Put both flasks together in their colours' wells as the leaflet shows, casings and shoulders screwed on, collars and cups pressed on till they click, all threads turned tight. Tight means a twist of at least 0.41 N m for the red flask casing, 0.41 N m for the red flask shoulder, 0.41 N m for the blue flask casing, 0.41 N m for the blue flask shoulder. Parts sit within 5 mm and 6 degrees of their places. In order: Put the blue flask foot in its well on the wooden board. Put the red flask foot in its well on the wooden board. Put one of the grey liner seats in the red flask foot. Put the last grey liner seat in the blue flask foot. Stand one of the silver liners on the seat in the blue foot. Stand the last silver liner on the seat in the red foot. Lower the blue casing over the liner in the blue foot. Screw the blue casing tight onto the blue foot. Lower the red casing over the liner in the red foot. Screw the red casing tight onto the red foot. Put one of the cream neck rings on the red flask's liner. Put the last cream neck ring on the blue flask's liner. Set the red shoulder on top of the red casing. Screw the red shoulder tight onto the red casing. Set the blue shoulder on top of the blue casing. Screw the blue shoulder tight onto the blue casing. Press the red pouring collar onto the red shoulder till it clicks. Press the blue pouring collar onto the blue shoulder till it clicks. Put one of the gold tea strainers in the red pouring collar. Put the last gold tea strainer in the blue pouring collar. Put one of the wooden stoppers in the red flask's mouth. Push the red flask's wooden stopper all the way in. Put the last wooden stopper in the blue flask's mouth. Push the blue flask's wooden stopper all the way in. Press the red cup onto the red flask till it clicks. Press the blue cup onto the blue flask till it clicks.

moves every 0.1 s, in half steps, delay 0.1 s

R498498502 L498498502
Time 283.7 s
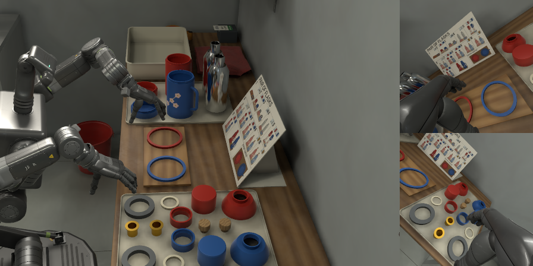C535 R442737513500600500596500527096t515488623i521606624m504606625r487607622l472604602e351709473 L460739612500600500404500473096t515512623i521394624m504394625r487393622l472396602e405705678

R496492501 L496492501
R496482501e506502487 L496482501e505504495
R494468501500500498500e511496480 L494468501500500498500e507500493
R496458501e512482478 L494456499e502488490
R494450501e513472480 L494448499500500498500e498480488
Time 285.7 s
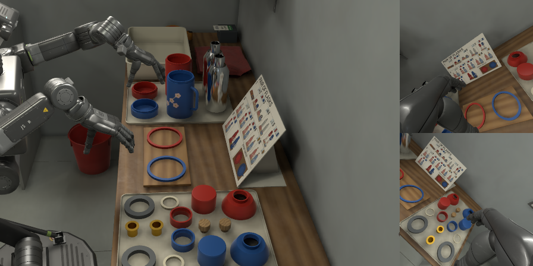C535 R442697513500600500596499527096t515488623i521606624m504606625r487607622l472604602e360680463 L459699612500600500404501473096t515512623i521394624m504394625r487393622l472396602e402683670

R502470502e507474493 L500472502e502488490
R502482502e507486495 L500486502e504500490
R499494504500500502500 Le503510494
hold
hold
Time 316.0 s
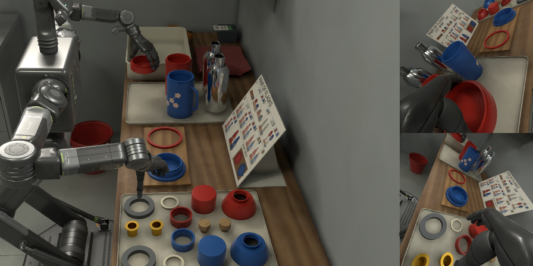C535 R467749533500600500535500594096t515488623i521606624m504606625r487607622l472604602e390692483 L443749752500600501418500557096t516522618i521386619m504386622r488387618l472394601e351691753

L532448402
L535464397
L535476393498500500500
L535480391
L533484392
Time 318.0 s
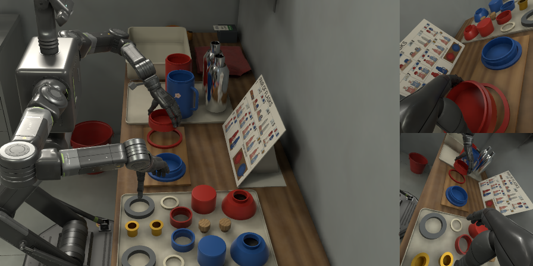C535 R467749533500600500535500594096t515488623i521606624m504606625r487607622l472604602e390692483 L472775657499600500418500558096t515522618i521386619m504386622r488387619l472394601e417725742

L500528498e501508494
L500508502500500498500
hold
hold
hold
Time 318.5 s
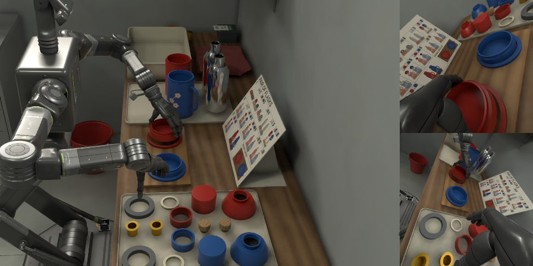C535 R467749533500600500535500594096t515488623i521606624m504606625r487607622l472604602e390692483 L473780656500600500418500557096t515522618i521386619m504386622r488387619l472394601e417726741

Li499507503r501506502
hold
L498496502
hold
L500498502
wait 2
L500516502
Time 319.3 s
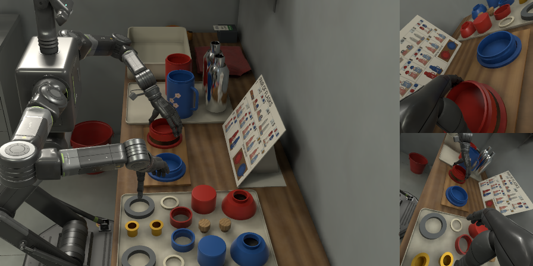C535 R467749533500600500535500594096t515488623i521606624m504606625r487607622l472604602e390692483 L472780656500600500418500557096t515522618i521385619m504386622r488387619l472394601e417726741

L500534502498500498500
L500538502
L500526502
L500514502
hold
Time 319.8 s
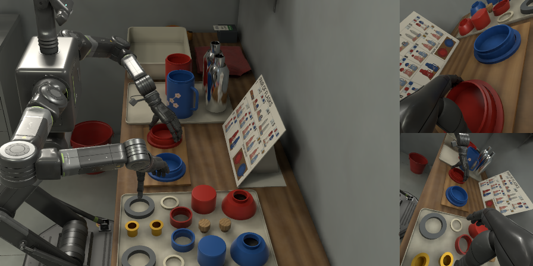C535 R467749533500600500535500594096t515488623i521606624m504606625r487607622l472604602e390692483 L473787656501600499418501557096t515522618i521385619m504386622r488387619l472394601e416729740

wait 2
Ri501500500r500492501l500499501
Ri502500500m501500500r500462496l502480507
Ri502500500m502500500r502437471l505448498
Rm502500500r502447450l507438471 Lt498483505i499507502m501510502r500507502
Rr502474451l505459452
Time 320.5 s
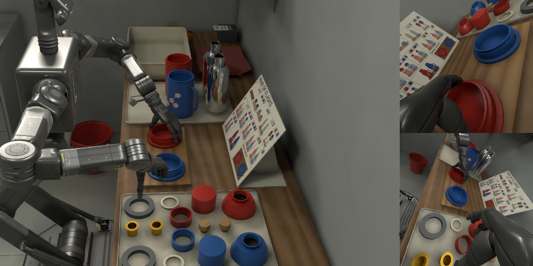C535 R467749533500600500535500594096t515488623i523605624m505606625r488553606l475566607e390692483 L473787656501600499418501557096t515522618i521385619m504386622r488387619l472394601e416729740

Rr501495473l502486462
Rl500500482
hold
R499508512500504500500t500505501i501491501m500494500r500500498 Lt497491503i499503501m501505501r500503501
R498528528500512500500t500511501i501486501m500489500 L500498502t499500500i500500501m500500501r500500501
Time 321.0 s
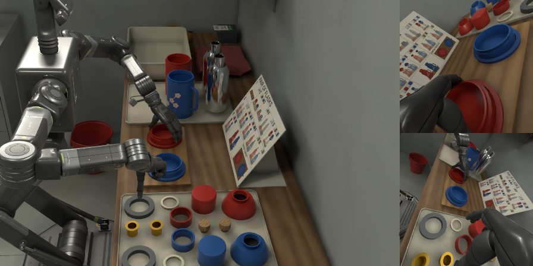C535 R467749533500600500535500594096t515488623i523605624m506606625r490540567l478539560e390692483 L473787656501600499418501557096t515522618i521385619m504385622r488387618l472394601e416729740

R496550546500520500500t500511501i500486500m500488500 L500496502t500501499i500499499m500499499r500499499l500499499
R495568562500526500500t500512500i500489500m500488500 Lt500502499i500499499m500499499r500499499l500498499
R496574570498530500500t500512500i500488500m500488500 Lt498502499i500499498m500498498r500498498l500497498
R494578574500532500500t500513500i500487500m500488500 L502498500t499502498i500497498m500498498r500497498l500497498
R494576574500532500500t500513500i500488500m500488500 L504484502t499508494i500491493m500491492r500490493l500491492
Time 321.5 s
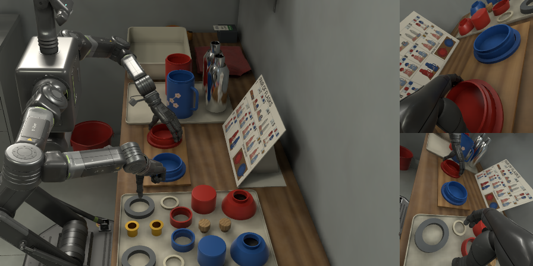C535 R466763545500600499551501586068t515504624i524585625m506589625r490540566l478539560e394694483 L472787656501600499418501557096t515524617i521383617m503383621r488385617l472392600e416729741

R494574570500530500500t500511500i500495500m500488500 L505460506500498500500t499509493i500489492m500489491r500491493l498486487
R495564558500526498500t500509500i500496500m500495500 L510436521500492498500t501506495i500493495m500492493r500491492
R499552538500518498500t500502500m500495500 L519420536498486496500t501503497
R498532518500508498500t500502500 L526412546498482496500l499495494
R499514506t501509498i499495499m500493498r500501499l501501499 L528408553498482496500t500500499
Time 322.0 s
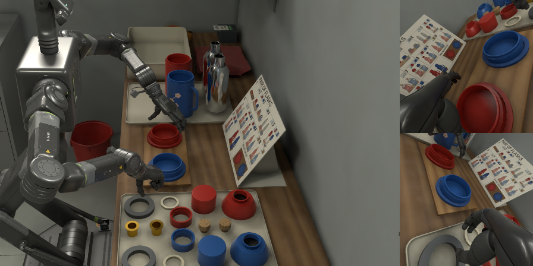C535 R465781561500600500570500571040t515519624i524574625m506575625r490540566l478539560e403707485 L475776660503600499415503553096t515533610i521373610m503372611r487373608l471381591e415724743

R500502500t500501500i500499500m500499500r500501500 L528410553498482496500e488450521
L530410553498480496500
Rt499497501 L532406553499478494500
Ri500501500 L532408551499480494500
L530410551498480496500
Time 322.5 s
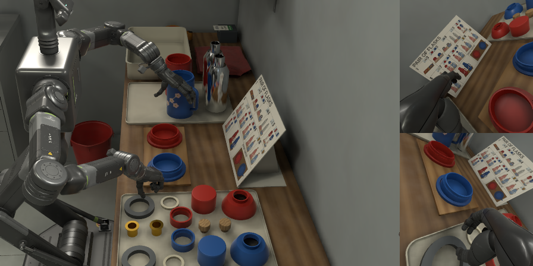C535 R465783561500600500571500571036t515521624i524572625m506572625r490541566l479539559e404708485 L483752674507600498407507537096t515533609i521373610m503372611r487372607l471380589e412712748

L530408553498480496500
L530408553498480496500
L530410551499482494500
L530408551499480494500e504464500
L530410551498480496500
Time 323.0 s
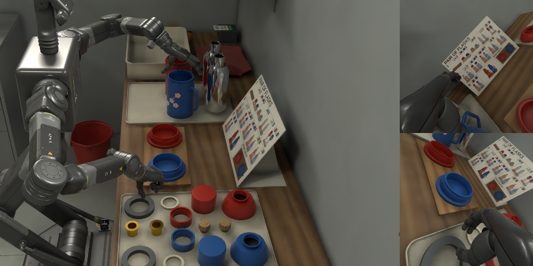C535 R465783561500600500571500571036t515521624i524572625m506572625r490541566l479539559e404708485 L491726688513599498403513518096t515533609i521373610m503372611r487372607l471380589e411702750

L530410551500480496500
L528414549500482496500
L524430542498484496500
L518460530498488496500
L510484519
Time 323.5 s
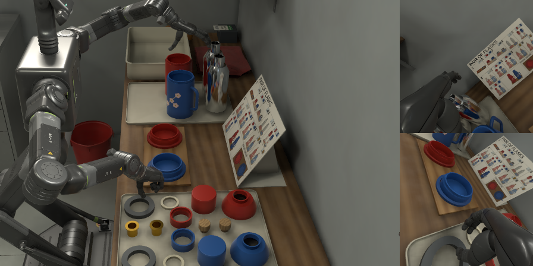C535 R465783561500600500571500571036t515521624i524572625m506572625r490541566l479539559e404708485 L499705700516599499401516502096t515533609i521373610m503372611r487372607l471380589e414696749

hold
hold
hold
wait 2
R498500500 L498500498500498500500
hold
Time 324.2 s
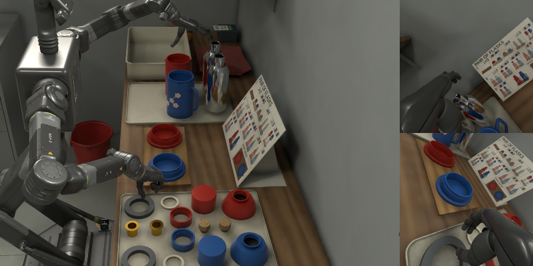C535 R465783561500600500571500571036t515521624i524572625m506572625r490541566l479539559e404708485 L499704702517599500401517500096t515533609i521373610m503372611r487372607l471379589e414696749

hold
hold
R498516500500502500500t500503500m500499500
R498536500t501510499i500496500m500496499r500500499l500500499
R498542500t500503500i500499500m500499500r500499500l500499500
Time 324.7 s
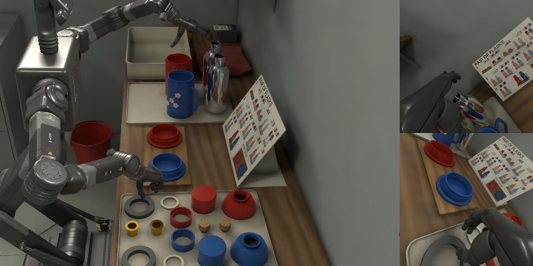C535 R464784561500600500571500570036t515522624i524572625m506572625r490541566l479539559e404708485 L499704702517599500401517500096t515533609i521373610m503372611r487372607l471379589e414696749

R500534498t501510498i500495499m500495499r500500499l500500499
R500520500t500496500i500500501m500501500r500500501l500500501
Ri500500501m500501500
hold
R500498500
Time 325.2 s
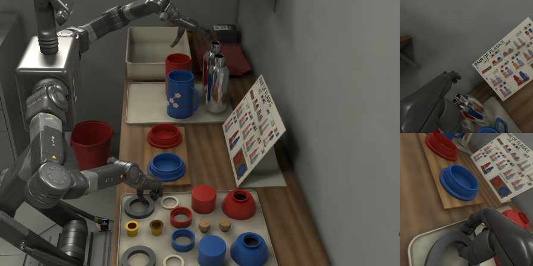C535 R464792561500600500571500570029t516526624i524570626m506570625r490540566l479539560e405712486 L499704702517599500401517500096t515533609i521373610m503372611r487372607l471379588e414696749

Rt500502500i500495499m500498500
Rt500504500i500493499m500496500
hold
Rt500503500i500495500m500496500
Rt500503500i500496500m500496500
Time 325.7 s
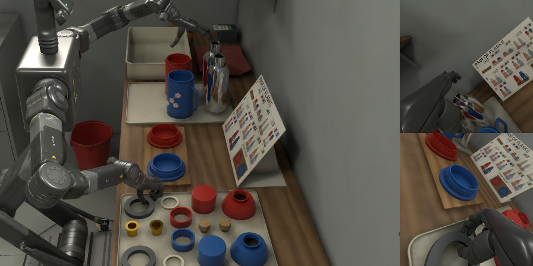C535 R464792561500600500571500570022t516528624i524563625m506566625r490540566l479539560e405712486 L499704702517599500401517500096t515533609i521373610m503372611r487372607l471379588e414696749

Ri500496500m500496500
Rt499503500i500495500m500496500
Rt499503500i500496500m500496500
Rt500504500m500496500
Rt500499500i500501500m500496500
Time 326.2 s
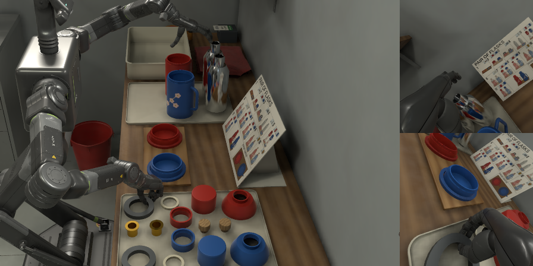C535 R464792561500600500571500570013t515531624i524558626m506560625r490540566l479539560e405712486 L499704702517599500401517500096t515533609i521373610m503372611r487372607l471379588e414696749

Rt500501500i500499500m500498500
Rt501508498i499494498m500498499r500500499l500500499
Rt502518495i498490497m500495497r500500497l500500497
Rt502520493i498489496m500493496l501500497
Rt502515495i498491497m500495498r500500497
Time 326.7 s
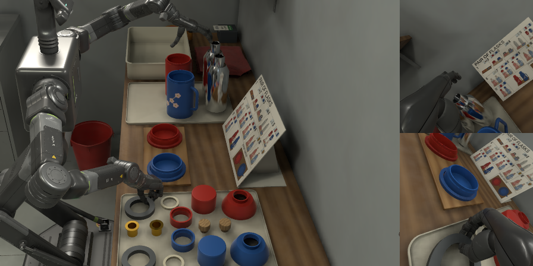C535 R464792561500600500571500570009t515533624i524557625m506557624r490540564l478539558e405712486 L499704702517599500401517500096t515533609i521373610m503372611r487372607l471378588e414696749

Ri498490497r500500497l501501498
Rl501500498
Rm499494498r500500497l500500498
Rr500500497l500500498
hold
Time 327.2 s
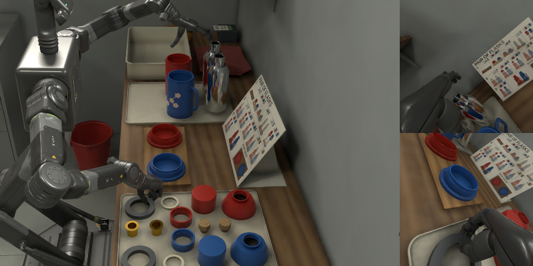C535 R464792561500600500571500570008t515533624i524557626m506557624r490540560l479540555e405712486 L499704702517599500401517500096t515533609i521373610m503372611r487372607l470378587e414696749

Rr500501497l500501498
hold
R500494500
R501474506r500501499l500501498
R502450518
R506438547502502498500
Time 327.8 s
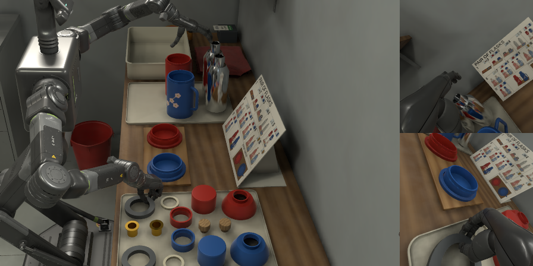C535 R464790561500600500571500570008t515533624i524557626m505557625r490541557l478541552e405711486 L499704702517599500401517500096t515533609i521373610m503372611r487372607l470378587e414696749

R512438573504504496500r499501499
R514448592504504494500
R516456598504504494500e567558538
R517464604507504493500e576564551
R517470606507506493500
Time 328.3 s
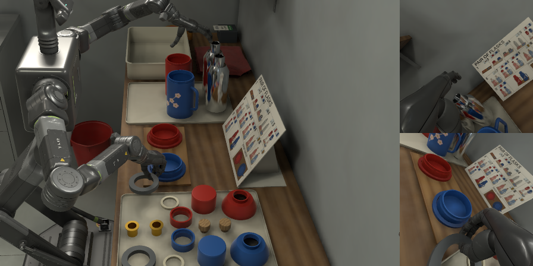C535 R468775583504600504573495568008t515533624i524557626m505557625r490542556l478542551e419723494 L499705702517599500401517500096t515533609i521373610m503372611r487372607l470378587e414697749

R517476608507506493500 L500498500
R515482606505506492500
R515486606505504492500
R515488606507504493500
R517488606507506493500e557542603
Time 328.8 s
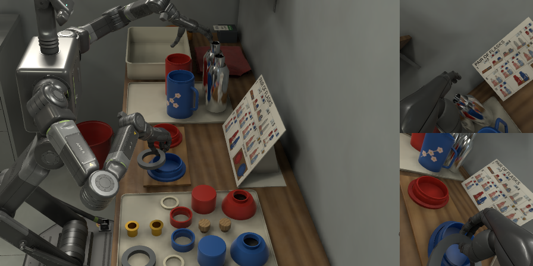C535 R472771608510599508576487564008t515533624i524557626m505557625r490542556l478542551e435738511 L500705702517599500401517500096t515533609i521373610m503372611r487372607l470378587e414697749

R517488608507506493500
R515488608505506492500r500501500
R515488608505504492500
R515486606507504493500t502517495i498489496m500494497
R515488602507504493500t503519493i497488495m500493496e523508602
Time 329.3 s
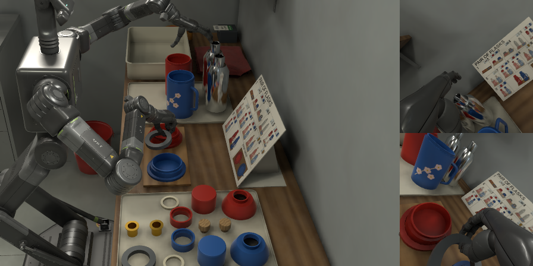C535 R478768640517598512578479559008t515533624i524557626m505557625r490543556l478542551e449748545 L500705702517599500401517500096t515533609i521373610m503372611r487372607l470378587e414697749

R513488602507506493500t503521493i497487495m500492496e519502602
R514492594507506493500t503521492e512500593
R508506567504504494500
R503520536
R501518512502500498500
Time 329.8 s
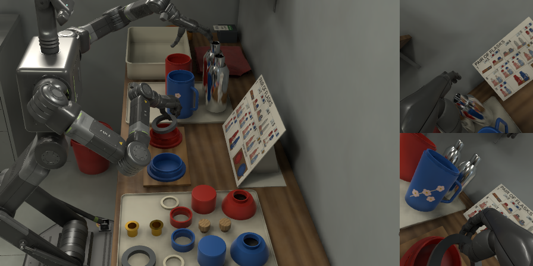C535 R481767663523596515579472555008t515534624i524556626m506556624r490543556l478542551e451749565 L500705702517599500401517500096t515533609i521373610m503372611r487372607l470378587e415697749

Rt502514496i498491496m500496498
hold
hold
Rt503515495
hold
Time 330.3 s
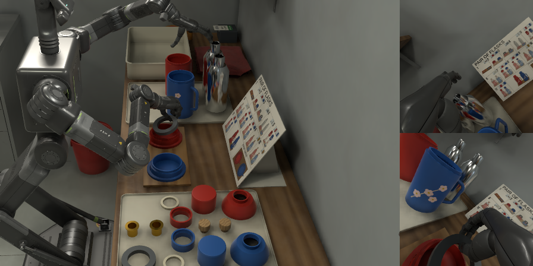C535 R482769664523596516579471555008t514533624i524556625m506557624r490543556l478542551e450750565 L500705702517599500401517500096t515533609i521373610m503372611r487372607l470378587e415697749

R496496498
R496496496
hold
hold
hold
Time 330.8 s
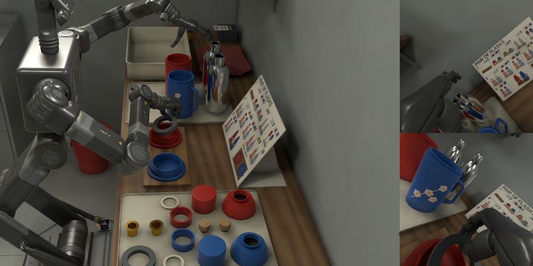C535 R482769663523596516579471555008t515533624i524556625m506557624r490543556l478542551e450750565 L500705702517599500401517500096t515533609i521373610m503372611r487372607l470378587e415697749

R501512506500500502500
R503524512500500504500
R499530510
R496530502
R496526496500500500500
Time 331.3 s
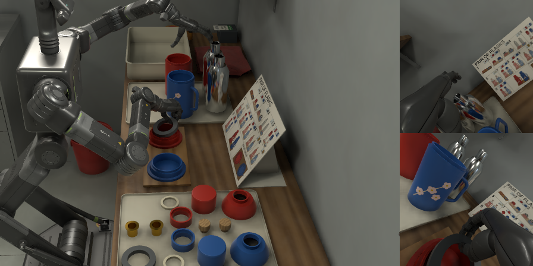C535 R482775666522596516579473555008t515533624i524556625m506557624r490543556l478542551e448752566 L500705702517599500401517500096t515533609i521373610m503372611r487372607l470378587e415697749

R497522494
R496520496
R496518498
R498510498
hold
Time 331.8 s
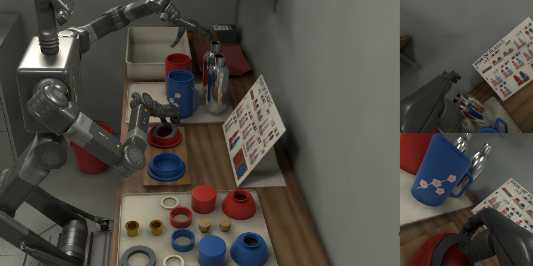C535 R481780665521596516579473555008t515533624i524556625m506557624r490543556l478542551e447754565 L500705702517599500401517500096t515533609i521373610m503372611r487372607l470378587e415697748

hold
R498496498t502511497i498493498m500497499
R498494498t501504499i499498499m500499499
Rt500499500i500501500m500501500
Rt500499500m500501500
Rt500498500i500502500m500502500
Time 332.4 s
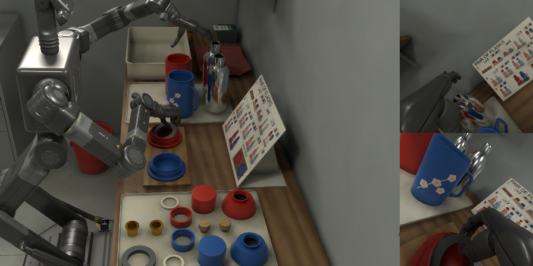C535 R481780665522596516579473555012t515531624i524558626m506558624r490543556l478542551e447754565 L500705702517599500401517500096t515533609i521373610m503372611r487372607l470378587e415697748

Rt500498500i500502500m500503500
Rt500495500i500507500m500506500r500499501l500499501
Rt500490500i500513500m500512501r500500503
Ri500512500m500511501r500499504l500499504
R498492498t501495500m500508501r500497504
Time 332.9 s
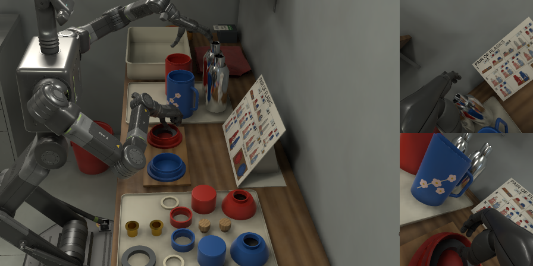C535 R481780665521596516579473555029t514524625i524568626m506567625r490543558l478541552e447754565 L500705702517599500401517500096t515533609i521373610m503372611r487372607l470378587e415697749

R499472492r500498506l501499506e512486497
R498452480r500500504l501500503
R494454447498496502500r500501503l500500503
R491468415496494504500r500500502l500500502
R491484393496494504500l501499502e497484399
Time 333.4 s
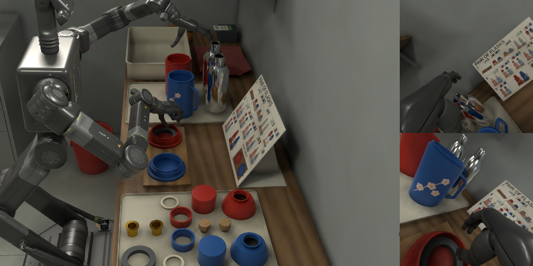C535 R481772655520597515578475557037t515521624i524573626m506572626r490541565l478540558e449750556 L500705702517599500401517500096t515533609i521373610m503372611r487372607l470378587e415697748

R489496389498494504500l501500501e487482393
R491500389498494504500r500500501l501500501
R489502389496492504500
R489502391496492506500
R489502389496494506500
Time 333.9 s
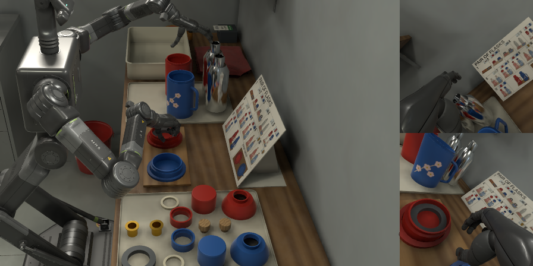C535 R478772629517598513576479562037t515521624i524573626m506572626r490540566l479539560e445746533 L500705702517599500401517500096t515533609i521373610m503372611r487372607l470378587e414697749

R491502391496494504500e453450394
R491502389496494504500e447440395
R489502389496492504500e440434401
R489502389496492504500
R491502389496494504500
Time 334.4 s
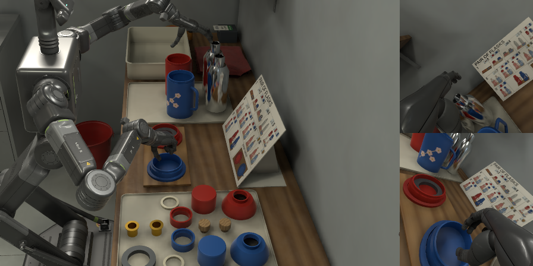C535 R476773598512599510572484568037t515521624i524573626m506572626r490541566l479539560e428729501 L500705702517599500401517500096t515533609i521373610m503372611r487372607l470378587e414697749

R491502391496494504500
R491502393496494506500
R491502389496494506500
R491502391498492504500
R491504391498492504500
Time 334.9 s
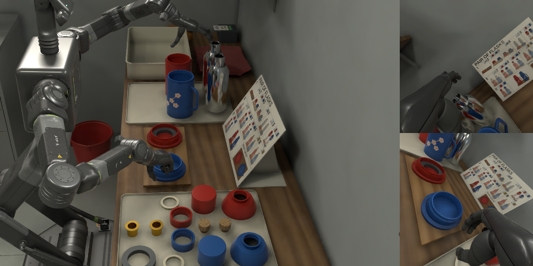C535 R473774569508599508568489572037t515521624i524573626m506572626r490541566l479539560e408710486 L499704702517599500401517500096t515533609i521373610m503372611r487372607l470378587e414697749

R491502393496494504500
R491502389496494504500
R489504391496492504500
R489504391496492506500
R491502395496492506500
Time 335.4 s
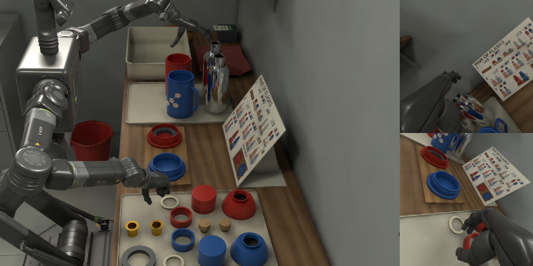C535 R471775540505600505564494576037t515521624i524573626m506572626r490541566l479539560e394696483 L499704702517599500401517500096t515533609i521373610m503372611r487372607l470378587e414697749

R491502393496492504500
R491502393496492504500
R491504395496492504500
R493514399496494504500
R494524411496494504500
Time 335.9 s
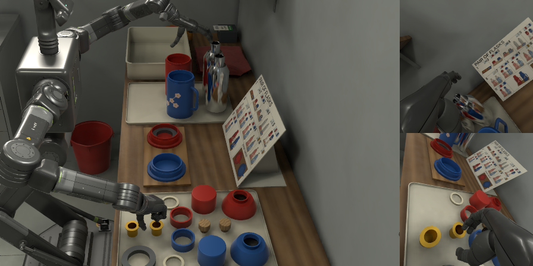C535 R468776512501600501560498580037t515521624i524573626m506572626r490541566l479539560e389692483 L499704702517599500401517500096t515533609i521373610m503372611r487372607l470378587e414697749

R495534437
R497534466
R497522488498498500500
R498506498
hold
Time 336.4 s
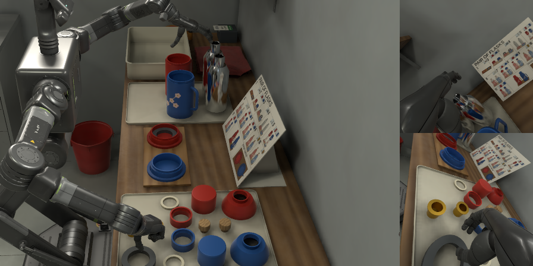C535 R467783502500600500558500582037t515521624i524573626m506572626r490541566l479539560e391694483 L499704701517599500401517500096t515533609i521373610m503372611r487372607l470378587e414697749

R500498502
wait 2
R502498502
R502498504
R502498504
hold
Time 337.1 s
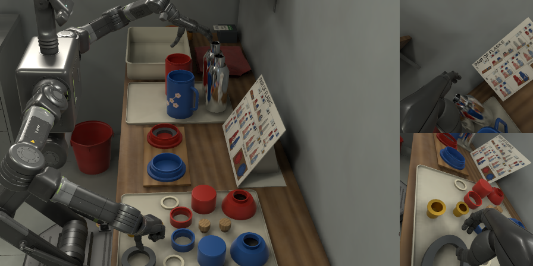C535 R468783503500600500558500582037t515521624i524573626m506572626r490541566l479539560e391694483 L499704701517599500401517500096t515533609i521373610m503372611r487372607l470378587e414697749

hold
hold
R500518502t500502500i500498500m500499500
R500536502t500508499i499495499m500496499r500500499l500500499
R500542502t500504499i500498499m500498499
R500534502t499500500m500499500r500499500l500499500
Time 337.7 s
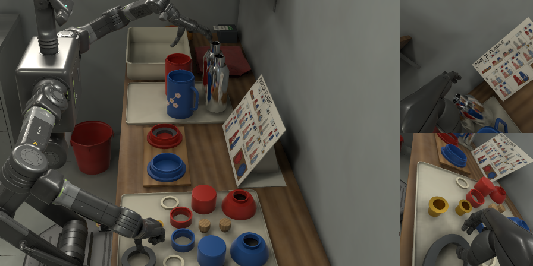C535 R468789503500600500558500582028t515526624i523569625m506570625r490541566l479539559e394697483 L499704701517599500401517500096t515533609i521373610m503372611r487372607l470378587e414697749

R500520500t500497501i500501501r500500501
hold
R500498502500500500500t500499500
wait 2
R500498500
Rt500505500i500493500m500495500
hold
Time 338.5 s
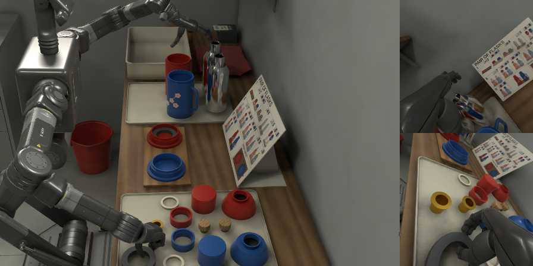C535 R468792503500600500558500582032t515523624i523570626m506570625r490540567l479539560e395698483 L499704701517599500401517500096t515533609i521373610m503372611r487372607l470378587e414697749

Ri500493499m500495500
Rt500504500i500493499m500495500
Rt500504500i500494500m500495500
Rt500504500m500495500
Rt500504500i500496500m500495500
